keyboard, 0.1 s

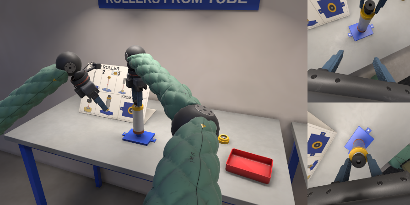R -79 438 956, -1 100 0, 49 0 -87, 41. L -224 407 868, 39 88 25, 54 0 -84, 78. Base. Camera 633, 0 42 91, 100 1 0

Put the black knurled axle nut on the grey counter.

R> e12
